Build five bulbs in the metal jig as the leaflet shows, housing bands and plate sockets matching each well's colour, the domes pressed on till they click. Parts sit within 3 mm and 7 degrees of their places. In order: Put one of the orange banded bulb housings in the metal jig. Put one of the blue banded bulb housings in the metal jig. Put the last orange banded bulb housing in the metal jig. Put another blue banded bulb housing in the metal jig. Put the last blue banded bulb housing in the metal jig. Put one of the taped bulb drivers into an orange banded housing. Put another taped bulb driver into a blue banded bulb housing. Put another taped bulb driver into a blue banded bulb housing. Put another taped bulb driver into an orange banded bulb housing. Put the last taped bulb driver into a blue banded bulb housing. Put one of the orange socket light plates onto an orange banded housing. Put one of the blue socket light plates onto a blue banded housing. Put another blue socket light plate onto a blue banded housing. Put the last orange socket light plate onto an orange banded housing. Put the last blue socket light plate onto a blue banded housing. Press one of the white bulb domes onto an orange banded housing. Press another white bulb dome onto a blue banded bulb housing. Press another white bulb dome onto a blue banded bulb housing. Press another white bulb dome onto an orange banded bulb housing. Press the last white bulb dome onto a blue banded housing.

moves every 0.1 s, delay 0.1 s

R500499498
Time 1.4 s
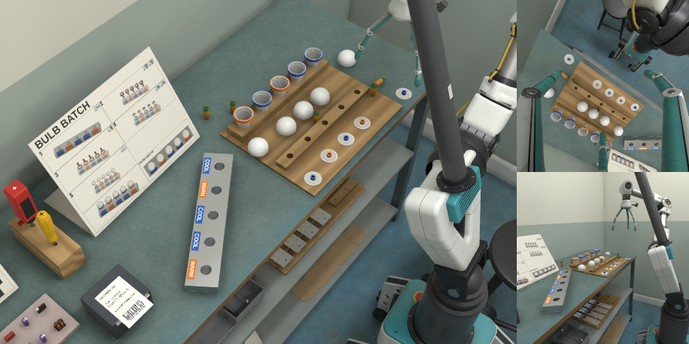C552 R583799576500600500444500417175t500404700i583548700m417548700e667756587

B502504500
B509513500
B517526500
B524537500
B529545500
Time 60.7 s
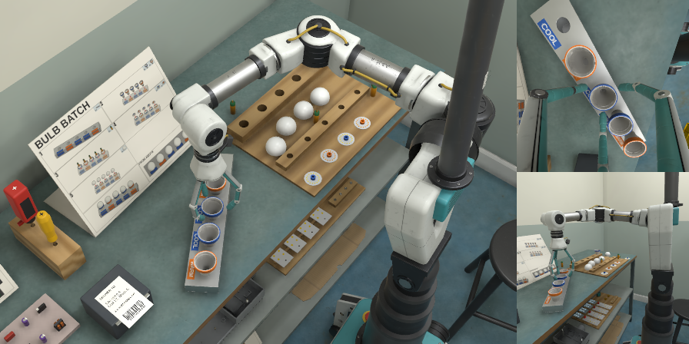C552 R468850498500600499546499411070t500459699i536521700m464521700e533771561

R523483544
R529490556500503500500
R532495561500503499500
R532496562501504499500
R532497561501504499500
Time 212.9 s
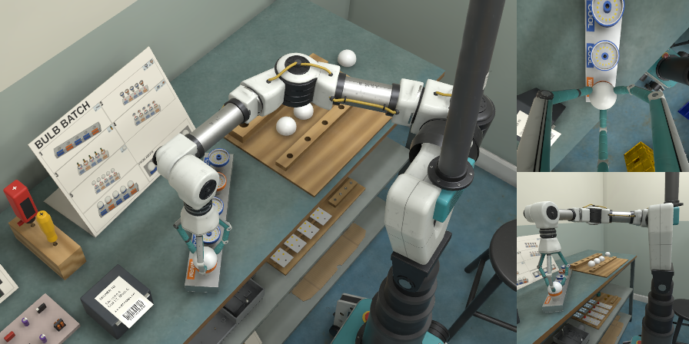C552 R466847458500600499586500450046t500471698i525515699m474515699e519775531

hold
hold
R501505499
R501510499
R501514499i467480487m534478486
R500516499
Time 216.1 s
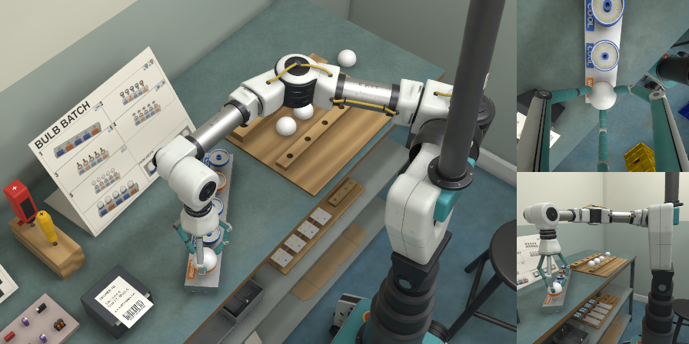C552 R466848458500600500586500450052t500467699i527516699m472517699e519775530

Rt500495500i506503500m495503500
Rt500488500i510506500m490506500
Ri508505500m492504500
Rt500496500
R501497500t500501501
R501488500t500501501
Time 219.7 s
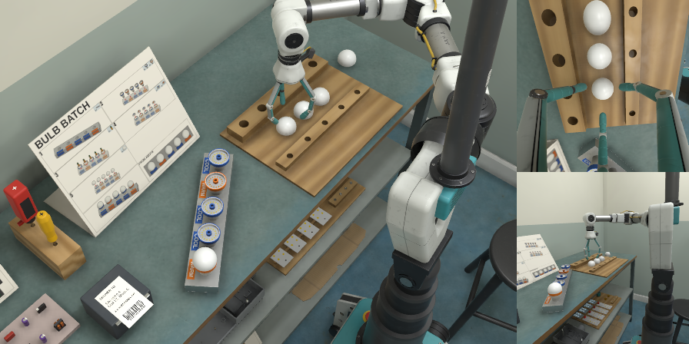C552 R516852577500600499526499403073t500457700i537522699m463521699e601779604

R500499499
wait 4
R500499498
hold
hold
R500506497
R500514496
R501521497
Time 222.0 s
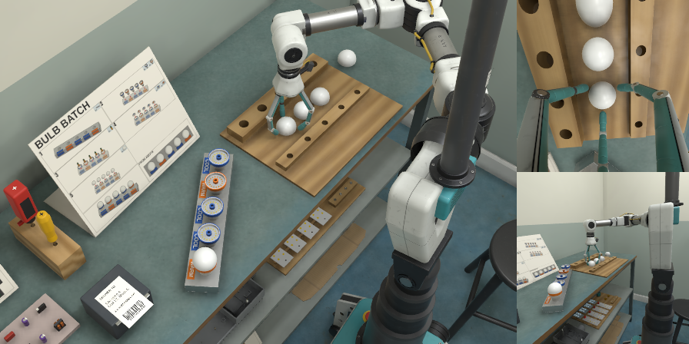C552 R516863577500600499526499403064t500462700i533519700m467519699e601784603

Rt500505500i495497500m504498500
Rt500505500i495497500m504498500
Rt500505500i495497500m504497500
Rt500505500i495497500m504497500
Rt500501500i499500500m504497500
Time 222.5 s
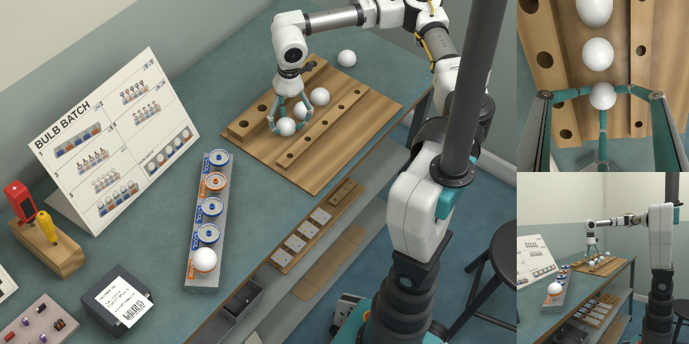C552 R516863577500600499526500403051t500469700i527515700m472516700e601784603

Rt500506498i492495497m507496498
Rt500517495i478488493m520489494
Rt500527491i466481487m532482488
Rt500528492i465479486m535480487
Rt500526492
hold
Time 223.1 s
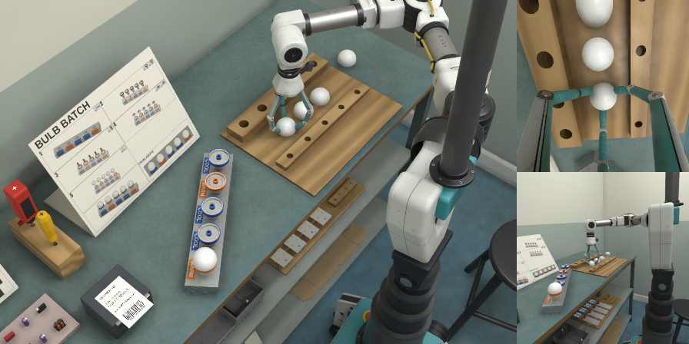C552 R516863577500600499526499403046t500472698i525515699m473516699e601784603

Ri465479486
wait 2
R499489496
R496480490
R488476475
R480478460501499500500e468490495
R474483448e457491492
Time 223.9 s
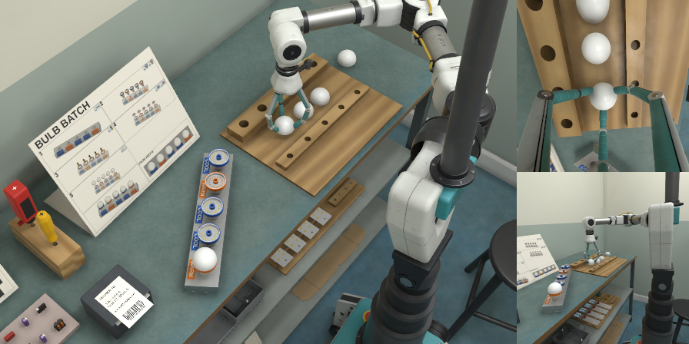C552 R513857570500600500526500403046t500472698i525515699m473516699e595781603

R471485443500498499500
R471486440t500525493m535480486
R471486441
R471486441500499501500
R471486441500498501500
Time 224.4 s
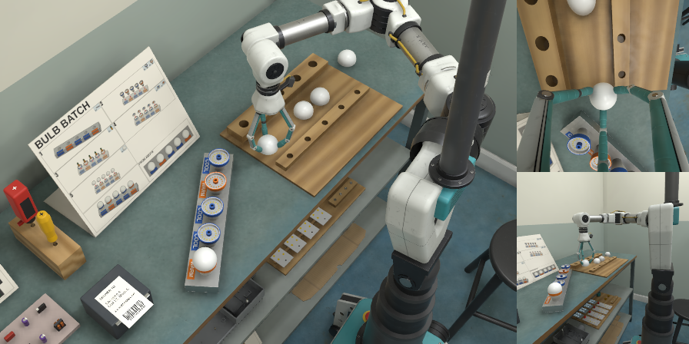C552 R501851546501600500528500404046t500472698i525515699m474516699e573778596

R472486440
R472487440e452492471
R472487440500498500500
R471487441
R471487441
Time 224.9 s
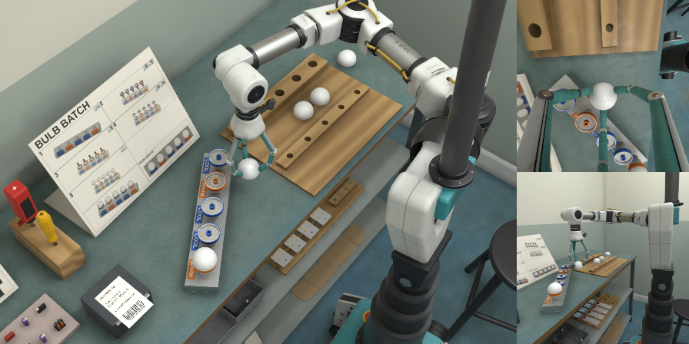C552 R488845521501600500531500405046t500472698i525515699m474516699e551775582

R471487441499499501500
R471486441499498501500
R471486441
R471487441
R472488442500499501500
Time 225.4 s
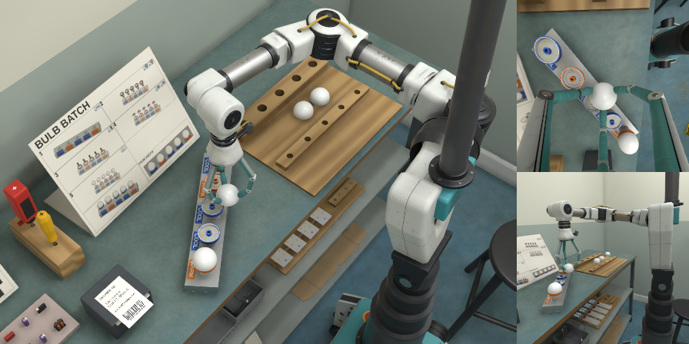C552 R476840496501600499532499405046t500472698i525515699m474516699e533772563

R475493447500498501500t500524493i464480485m535481486
R479499455
R486506470
R493510483
R498509493
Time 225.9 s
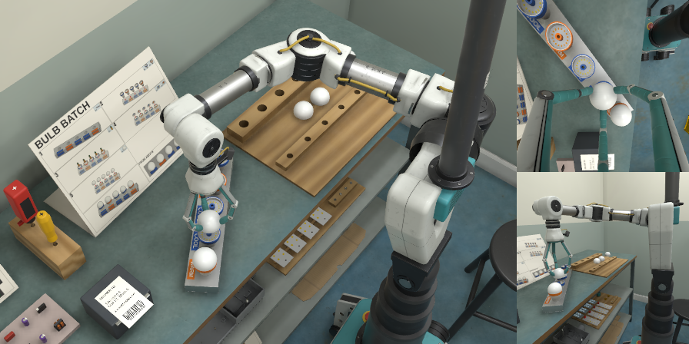C552 R468840479501600500534499406046t500472698i525515699m474516699e525772547

hold
R500502499
hold
hold
hold
hold
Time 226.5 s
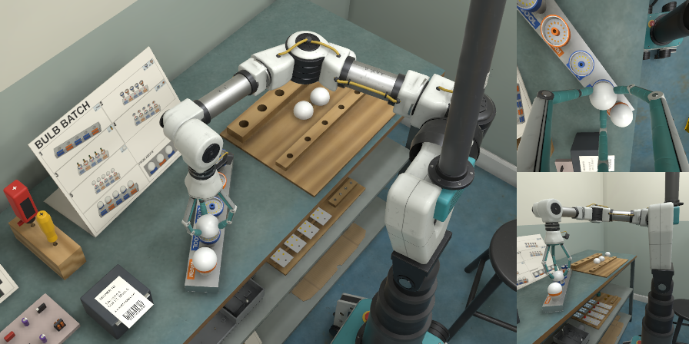C552 R467842478500600499534499406046t500472698i525515699m474516699e525773547

hold
R500504499
R500510499
R500512499
R501511498
R501509498
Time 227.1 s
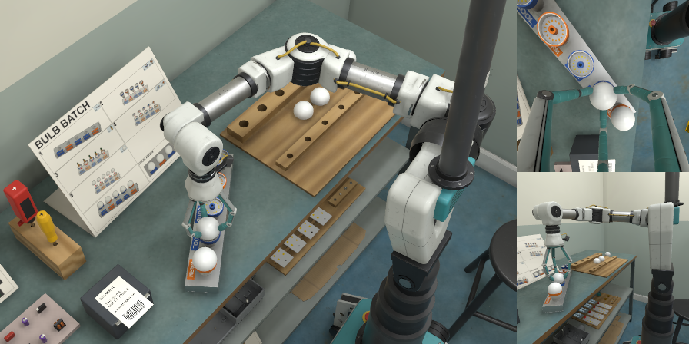C552 R467846478500600499534499406046t500472698i525515699m474516699e524775547

R501508498
hold
R500502499
hold
hold
R500506499
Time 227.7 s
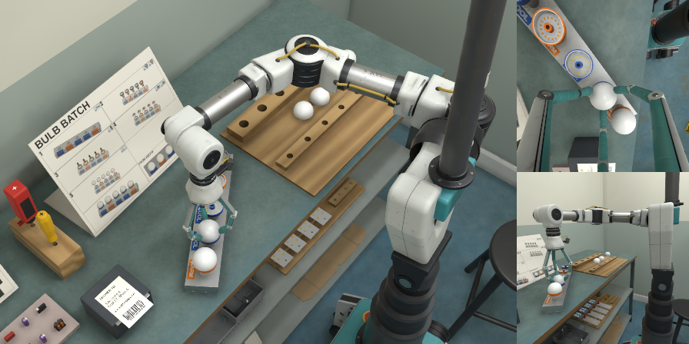C552 R467847478500600499534499406046t500472698i525515699m474516699e524776547

R500510499
R500514499
R500517499t500524494i464482486
R500517499501500499500t500527492i465480487m533480488
R500514499
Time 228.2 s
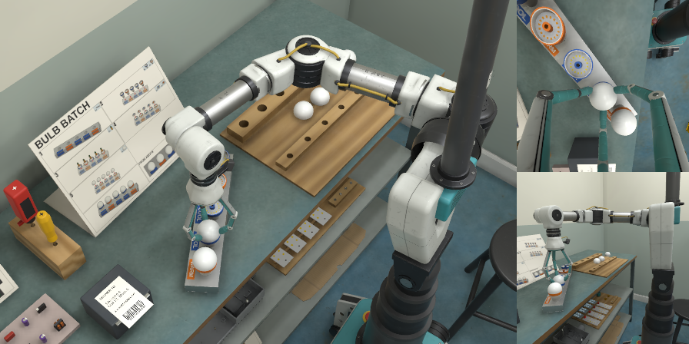C552 R467848478499600499534499406046t500471698i526514698m474516698e524776547

R500507499
R500500499
R500494499
R500490499
R501490498
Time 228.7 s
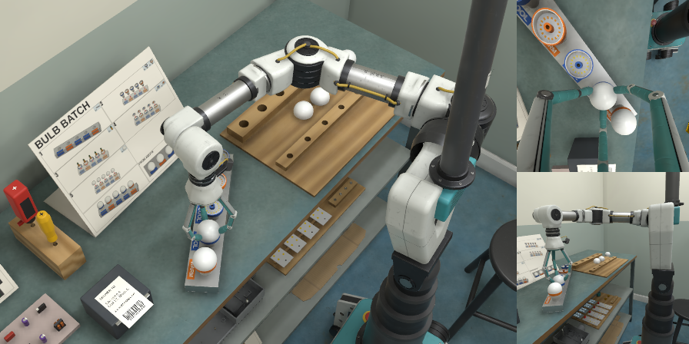C552 R467847478501600500534499406046t500472698i525515699m474516698e524775546

R501491498
hold
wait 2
R501499499
hold
hold
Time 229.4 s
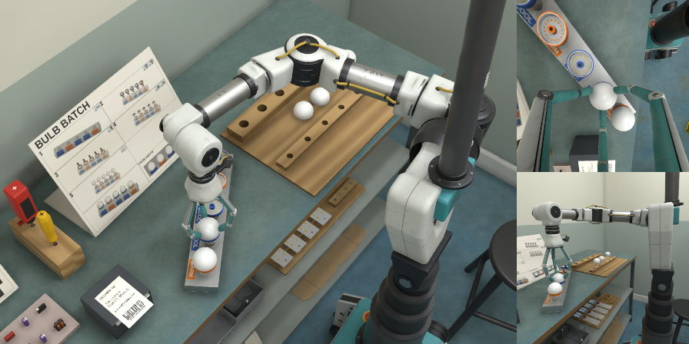C552 R467845478500600500534500406046t500472698i525515699m473516699e524774547

hold
R500503499
R500506499
R500508499
R501507499
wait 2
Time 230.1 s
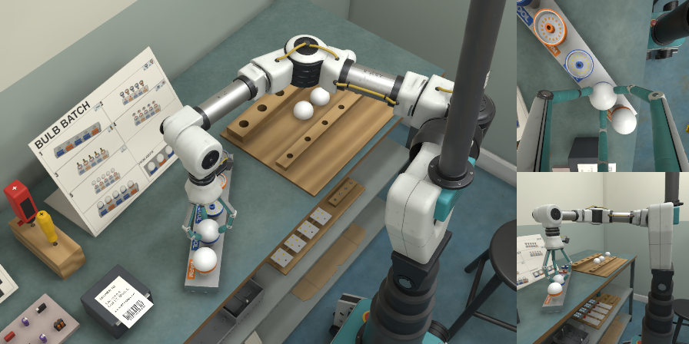C552 R467848478501600500534499406046t500472698i525515699m473516698e524776547

hold
Rt500513497i482489495m518490495
Rt500501500i500500501m500500501
Rt500499500i501500500m499500500
Rt500499500i501501500m499501500
R500501498t500499500i501501500m499501500
Rt500498500i502501500m498501500
